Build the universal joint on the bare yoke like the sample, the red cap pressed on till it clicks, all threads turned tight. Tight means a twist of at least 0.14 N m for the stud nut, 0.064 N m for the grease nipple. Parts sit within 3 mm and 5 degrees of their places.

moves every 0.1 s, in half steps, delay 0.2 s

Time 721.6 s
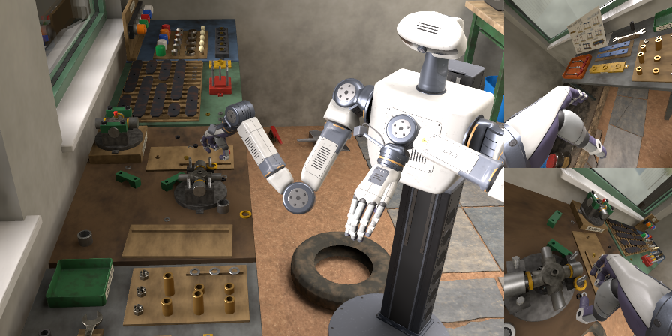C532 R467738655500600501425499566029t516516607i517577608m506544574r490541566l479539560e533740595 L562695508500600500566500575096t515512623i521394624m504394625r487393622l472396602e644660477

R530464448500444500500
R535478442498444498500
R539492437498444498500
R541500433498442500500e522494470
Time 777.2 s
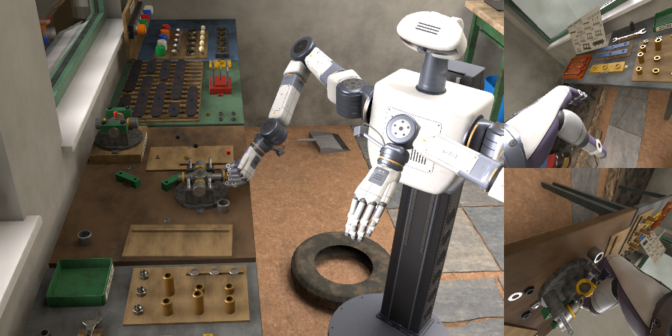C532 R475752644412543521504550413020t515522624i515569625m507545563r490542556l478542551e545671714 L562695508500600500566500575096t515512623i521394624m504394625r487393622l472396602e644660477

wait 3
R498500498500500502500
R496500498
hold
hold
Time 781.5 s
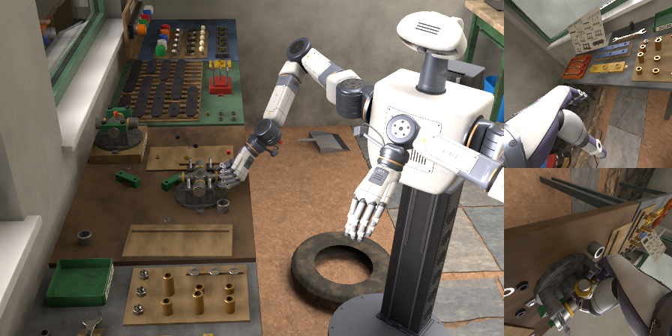C532 R470752643411542521503550413028t515517624i515576625m507544574r490540565l478539559e542672713 L562695508500600500566500575096t515512623i521394624m504394625r487393622l472396602e644660477

R512428497e528450504
R504426500e528446502
R500438500e522454500
R500462500e512470497
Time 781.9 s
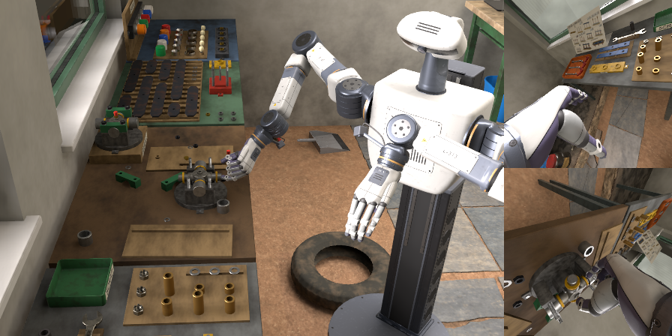C532 R475741642412542521503550413028t515517624i515576625m507544574r490540566l478539559e547664714 L562695508500600500566500575096t515512623i521394624m504394625r487393622l472396602e644660477

R498484498e504492498
R498496500e502500500
Re500500500
hold
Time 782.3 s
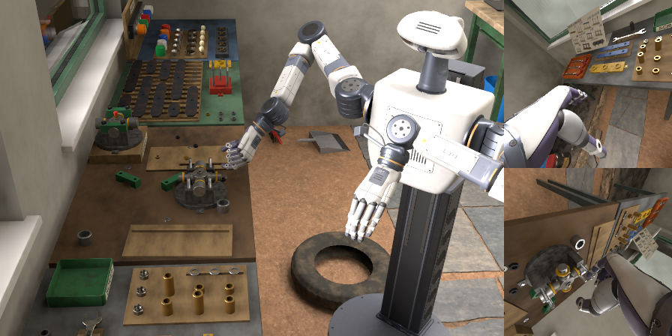C532 R475732642412542521503550414028t515517624i515576625m507544574r490540566l478539559e550658714 L562695508500600500566500575096t515512623i521394624m504394625r487393622l472396602e644660477

hold
B500500504
B500500515
B500500531
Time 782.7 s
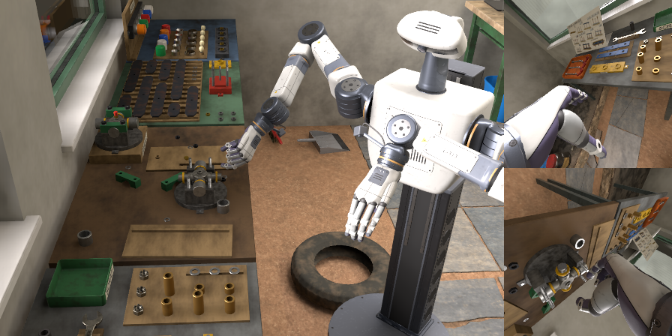C532 R475732642411542521503550413028t515517624i515576625m507544574r490540566l478539559e550657714 L562695508500600500566500575096t515512623i521394624m504394625r487393622l472396602e644660477

B500500547
B500500558
B500500565
B500500567
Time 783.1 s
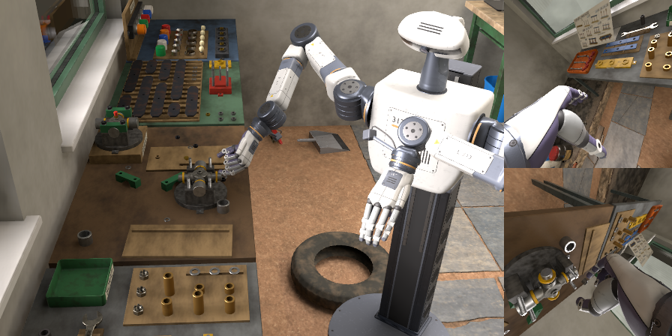C532 R473732629410542513511550414028t515517624i515576625m507544574r490540566l478539559e541658707 L571695503500600500559500581096t515512623i521394624m504394625r487393622l472396602e656660479

B500500565
B500500558
B500500547
B500500533
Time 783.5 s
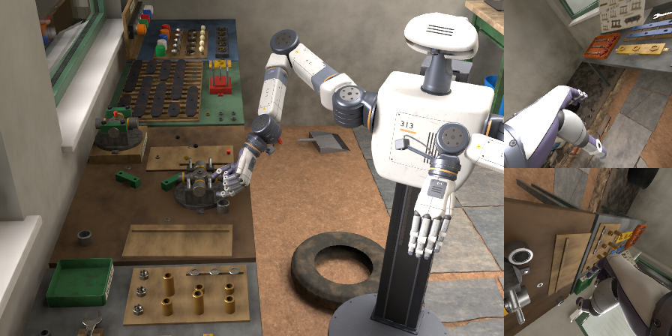C532 R472732597409542495528550418028t515517624i515576625m507544574r490540566l478539559e524658688 L594695494500600500542500591096t515512623i521394624m504394625r487393622l472396602e682660487

B500500517
hold
hold
hold
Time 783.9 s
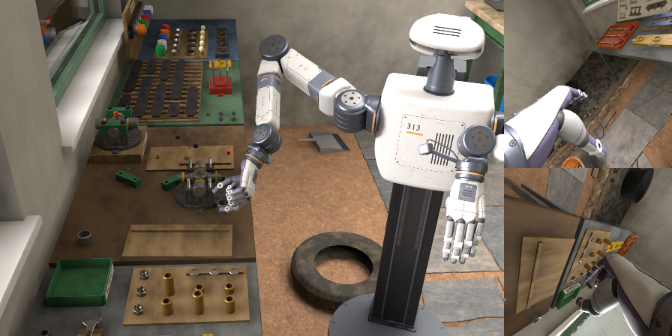C532 R475732581410542485536550422028t515517624i515576625m507544574r490540566l478539559e516658676 L607695491500600500531500595096t515512623i521394624m504394625r487393622l472396602e695660494

hold
hold
R500502500 L500502500
R500510500e500510500 L500510500e500510500
R500526500e500526500 L500526500e500526500
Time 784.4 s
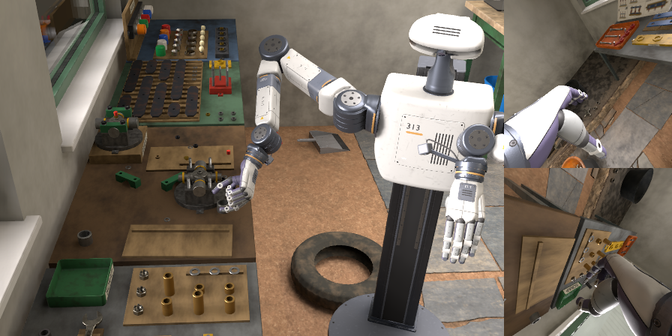C532 R474732581410542485536550421028t515517624i515576625m507544574r490540566l478539559e516658676 L606695491500600500532500595096t515512623i521394624m504394625r487393622l472396602e694660494

R500542500e498540500 L500542500e500540500
R500552500e496550500 L500552500e500548498
R500546500e498544500 L500546500e500542500
R500538500e500538500 L500540500e500538500
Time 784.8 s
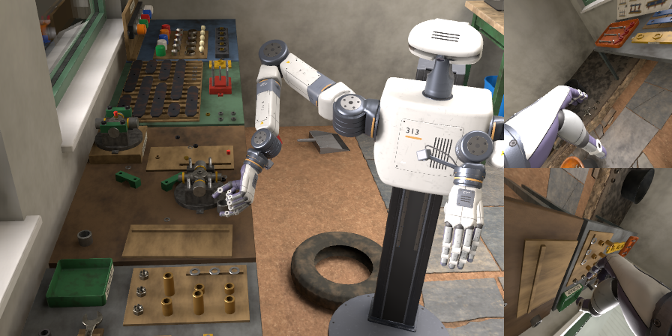C532 R474737581410542485536550421028t515517624i515576625m507544574r490540566l478539559e516663676 L606701491500600500532500595096t515512623i521394624m504394625r487393622l472396602e694665494

R500536500e500536500 L500534500e500536500
R500536500e500536500 L500536500e500538500
R500538500e500538500 L500538500e500538500
R500530500e502532500 L500530500e500534500
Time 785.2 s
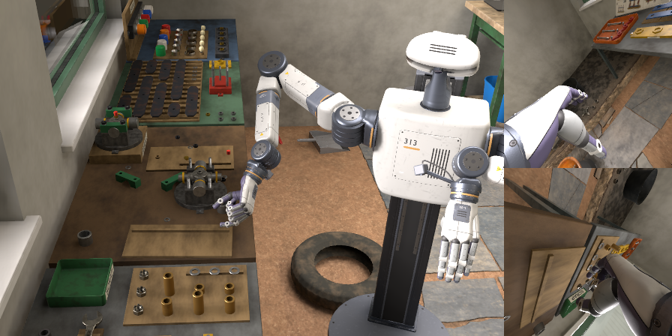C532 R474746581410542485536550421028t515517624i515576625m507544574r490540566l478539559e515672676 L606710491500600500532500595096t515512623i521394624m504394625r487393622l472396602e694673494

R500516500e504518500 L500516500e500522502
hold
hold
hold
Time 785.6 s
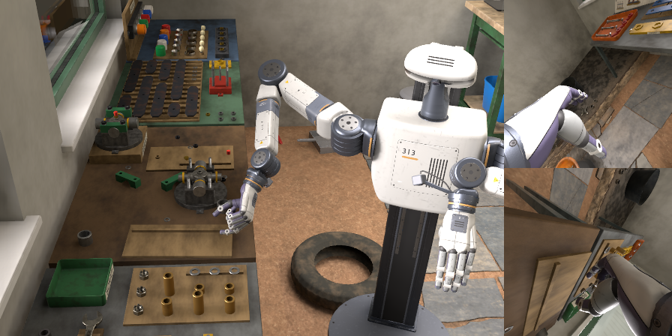C532 R474752581410542485536550421028t515517624i515576625m507544574r490540566l478539559e516678676 L606716491500600500532500595096t515512623i521394624m504394625r487393622l472396602e694680494

hold
R500500506503498492500t500495500i500505500
R499500512507494487500
R499500518510492481500i500504500e506430476
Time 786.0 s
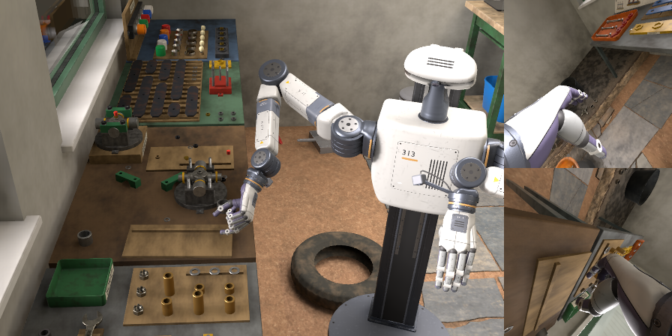C532 R474752581410542485536550421028t515517624i515576625m507544574r490540566l478539559e516678676 L606716491500600500532500595096t515512623i521394624m504394625r487393622l472396602e694680494

R499498518512492477500e503408460
R496496520512492475500e499386434
R498498520512492475500e497378408
R497498518512492477500
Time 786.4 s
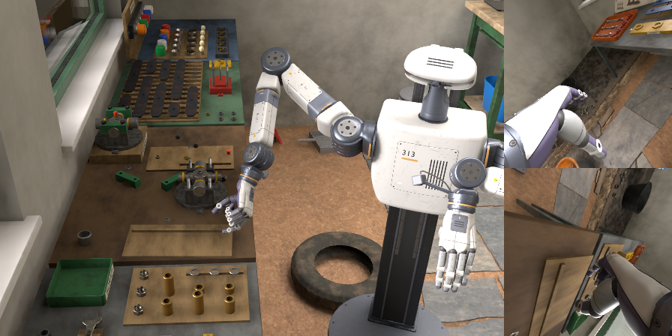C532 R474753584418554484547549427035t515512624i515581625m507544574r490540566l478539559e517663671 L606716491500600500532500595096t515512623i521394624m504394625r487393622l472396602e694680494

R497500516512492481500
R497500516512492481500
R497500518514492477500e497436353
R496500522520490471500e496458345
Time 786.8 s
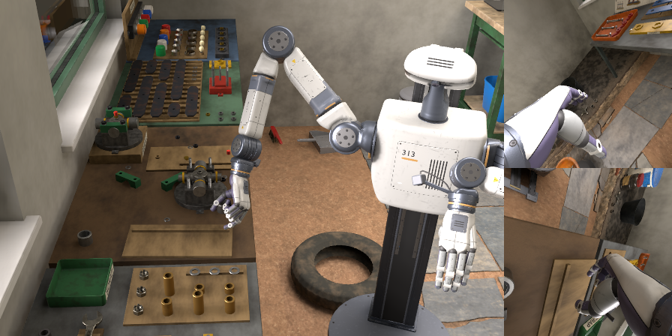C532 R474752588429568484559547434036t515512624i515581625m507544574r490540566l478539559e516639648 L606716491500600500532500595096t515512623i521394624m504394625r487393622l472396602e694680494

R496502528525486466500e492482365
R496502532529484462500e485502403
R495502536533486462500e480516424
R495500538537486463500e476524426
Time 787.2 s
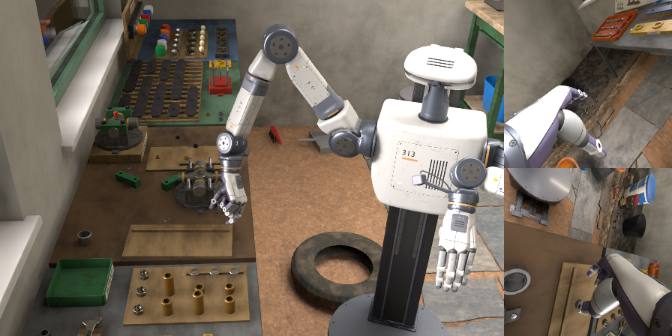C532 R474753593445583490573542445036t515512624i515581625m507544574r490540566l478539559e515629617 L606716491500600500532500595096t515512623i521394624m504394625r487393622l472396602e694680494

R495500534539484463500e471532436
R496502532541484465500e468538449
R496504532543484467500e465542461
R498504532542484471500e464544469
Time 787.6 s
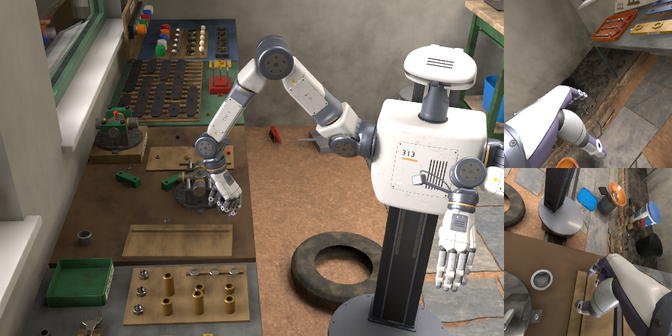C532 R474753601470595508588531464036t515512624i515581625m507544574r490540566l478539559e510633602 L606716491500600500532500595096t515512623i521394624m504394625r487393622l472396602e694680494

R498504530542484473500e466544473
R498506530544486475500e468548477
R498506530546486477500e467552479
R498506530548484480500e469552480
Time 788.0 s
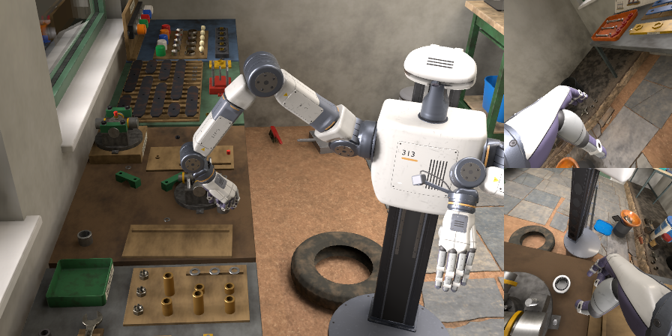C532 R474754609489593536597518483036t515512624i515581625m507544574r490540566l478539559e503642595 L606716491500600500532500595096t515512623i521394624m504394625r487393622l472396602e694680494

R500508530548484482500e469556480
R500514528541486485500e473554484
R500520522533488490500e477550490
R501520512521492494500e482538499
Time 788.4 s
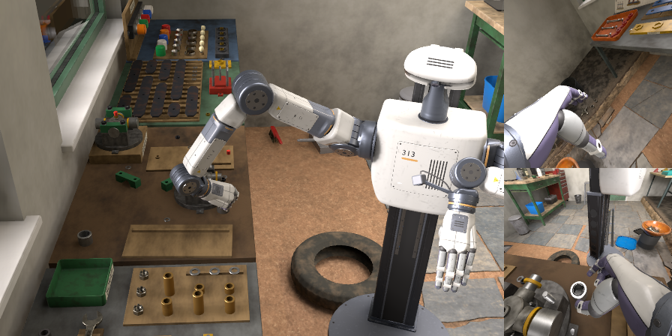C532 R474754616497576565600506498036t515512624i515581625m507544574r490540566l478539559e496654590 L606716491500600500532500595096t515512623i521394624m504394625r487393622l472396602e694680494

R502516506510496497500e488524505
R500510502
hold
hold
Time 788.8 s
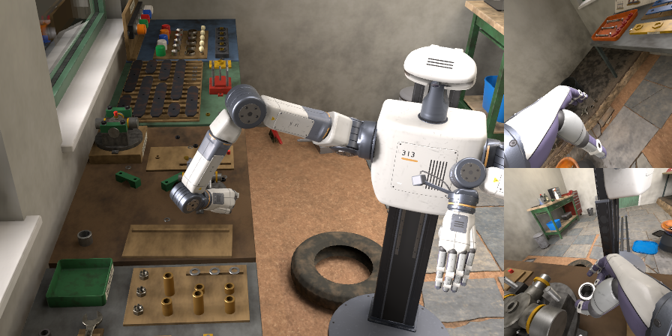C532 R474758620496564576600500505036t515512624i515581625m507544574r490540566l478539559e492662590 L606716491500600500532500595096t515512623i521394624m504394625r487393622l472396602e694680494

hold
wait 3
R500510500e493508510
R500522500e489516515
R500528500e487522517
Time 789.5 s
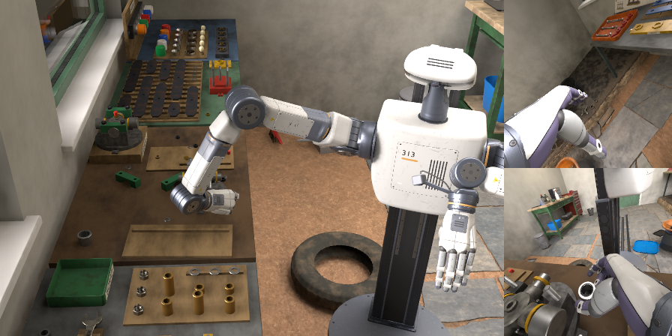C532 R474758620496564577600500505036t515512624i515581625m507544574r490540566l478539559e492663590 L606716491500600500532500595096t515512623i521394624m504394625r487393622l472396602e694680494

R500528500e489522515
R500522500
R500514500
R500506500
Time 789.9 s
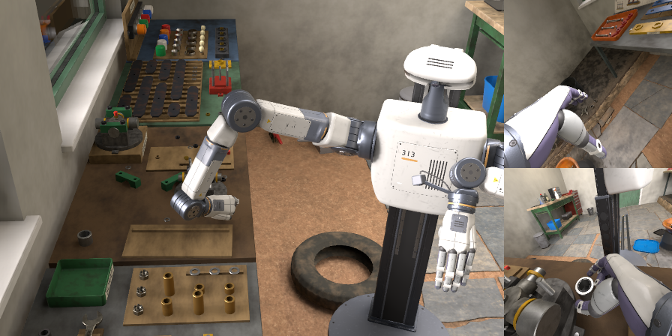C532 R474764620496564577600500505036t515512624i515581625m507544574r490540566l478539559e489667593 L606716491500600500532500595096t515512623i521394624m504394625r487393622l472396602e694680494

hold
hold
Rt500506500i500495500
hold
Rt500505500i500495500
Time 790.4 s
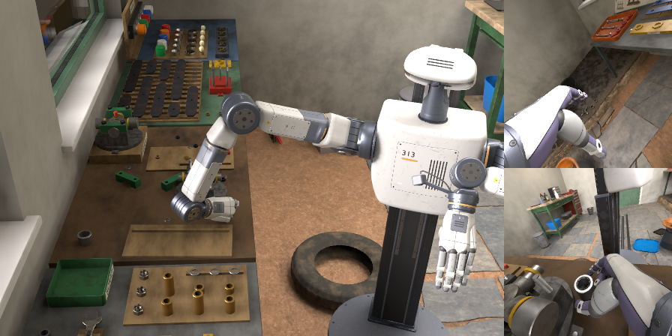C532 R474765620496564577600500505035t515512624i515581625m507544574r490540566l478539559e489668593 L606716491500600500532500595096t515512623i521394624m504394625r487393622l472396602e694680494

Rt500504500i500495500
Rt500503500i500495500
Rt500503500i500495500
Rt500504500i500501500
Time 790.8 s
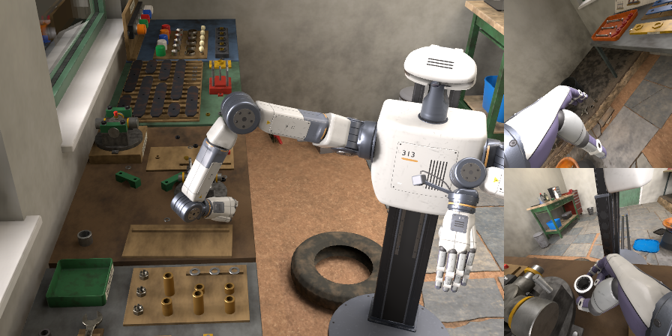C532 R474765620496564577600500505025t515519624i515574625m507544574r490540566l478539559e489668593 L606716491500600500532500595096t515512623i521394624m504394625r487393622l472396602e694680494

Rt501514497i502486497m500500499r500500499l500500499
Rt502529492i504471491m500500497r500500497l501500497
Rt504539485i506460483
Rm500500497r500500497l501501497
Rt504541483i506460482m500500497r500500497
Rt504540484m500500497r500500497l500500498
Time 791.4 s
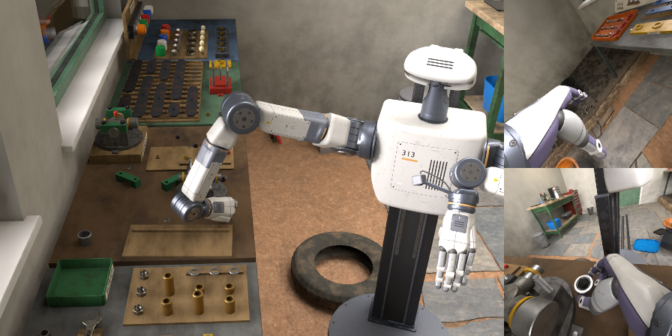C532 R474765620496564576600500505021t515522624i516572625m507544571r490540563l479539557e489668593 L606716491500600500532500595096t515512623i521394624m504394625r487393622l472396602e694680494

R500500500i506459482m500500497r500500497l500500498
hold
Rm500500497r500501497l500501498
R500498500
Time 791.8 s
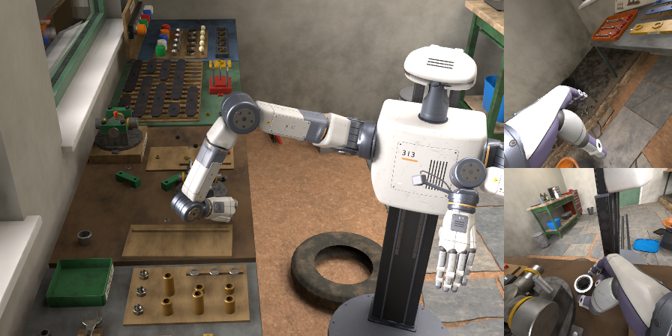C532 R474765620496564577600500505020t515523624i515572625m507544568r490540559l479540554e489668593 L606716491500600500532500595096t515512623i521394624m504394625r487393622l472396602e694680494

R500492500m500500497l500501498
R500478500498502502500m500501498r499501499
R500462500496504502500
R498442504490510499500
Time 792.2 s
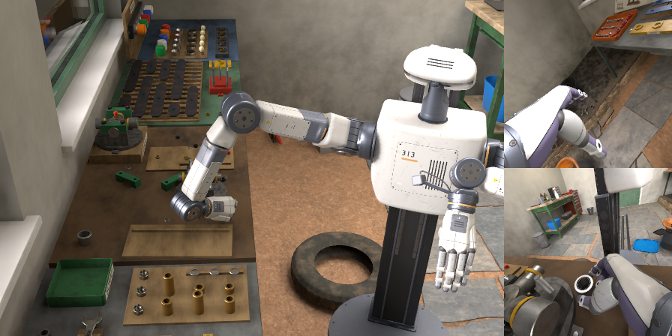C532 R474764620496564576600500505020t515523624i514572625m507544564r490541557l478541552e489668594 L606716491500600500532500595096t515512623i521394624m504394625r487393622l472396602e694680494

R494424506482518501500m500501499r500502499
R489412507474526502500
R489408507470532504500
R489408509468534504500
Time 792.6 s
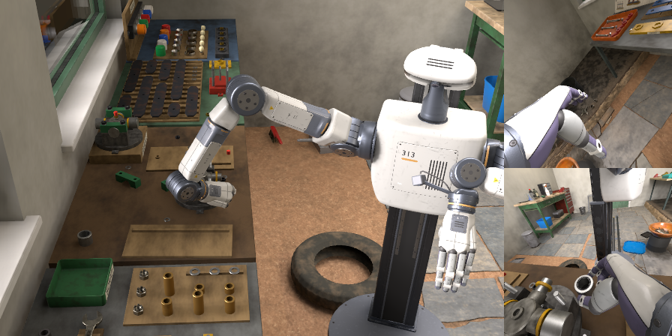C532 R473751620503572569600501495021t515523624i514572625m507545563r490543556l478541551e492658600 L606716491500600500532500595096t515512623i521394624m504394625r487393622l472396602e694680494

R487408509467534506500e538444559
R487408509467534510500e542448555
R487410511469534512500
R481422517469534514500
